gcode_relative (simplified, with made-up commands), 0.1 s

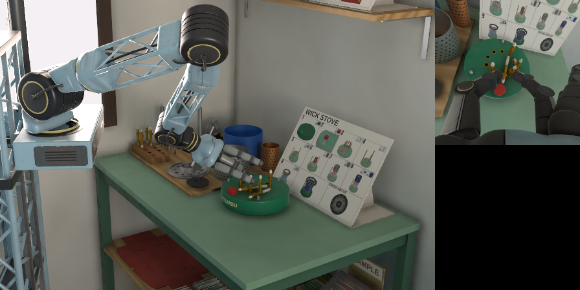R 593 164 938, 76 25 -60, 46 -86 23, 18, tips 0 -22 176, 30 124 157, 0 20 178, -30 125 157. Base. Camera 386 -1726 1717, 7 94 -34, 100 -8 1

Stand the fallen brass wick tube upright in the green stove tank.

G91 G1 X-1.7 Y-0.3 Z-4.0 A4.1 B-0.5 C-3.3 S18.2
